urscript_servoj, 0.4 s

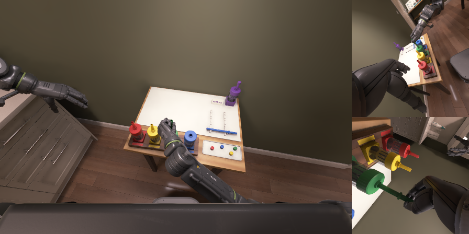R joints 2 11 -54 121 -41 -56 -29, 434 21 1065, 87 -35 -36, 38 93 1, 6, tips 12 30 104, 17 49 106, 4 48 104, -8 33 56, -18 33 50. L joints -49 98 42 95 130 -68 -74, 437 391 1168, 0 1 -100, -26 97 0, 81, tips 13 10 103, 18 -89 104, 3 -90 105, -11 -90 102, -24 -88 86. Torso joints 899. Base. Head 0 55. Camera 124 2 1558, 57 0 -82, 0 -100 0
servoj([0.0303, 0.1929, -0.9497, 2.1117, -0.7229, -0.9765, -0.5115]) # right
rq_move(236) # right
set_thumb([0.012, 0.030, 0.104]) # right
set_index([0.017, 0.049, 0.106]) # right
set_middle([0.004, 0.048, 0.104]) # right
set_ring([-0.008, 0.033, 0.056]) # right
set_little([-0.018, 0.033, 0.050]) # right
servoj([-0.8557, 1.7139, 0.7313, 1.6647, 2.2669, -1.1864, -1.2829]) # left
rq_move(0) # left
set_thumb([0.013, 0.010, 0.103]) # left
set_index([0.018, -0.089, 0.104]) # left
set_middle([0.003, -0.090, 0.105]) # left
set_ring([-0.011, -0.090, 0.102]) # left
set_little([-0.024, -0.088, 0.086]) # left
set_torso([0.899])
set_base([0.000, 0.000, 0.0000])
set_head([0.0004, 0.9602])

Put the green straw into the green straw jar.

servoj([-0.0037, 0.2173, -0.9530, 1.9717, -0.8207, -0.8487, -0.3605]) # right
rq_move(255) # right
set_thumb([0.013, 0.039, 0.100]) # right
set_index([0.017, 0.042, 0.104]) # right
set_middle([0.004, 0.042, 0.102]) # right
set_little([-0.017, 0.033, 0.050]) # right
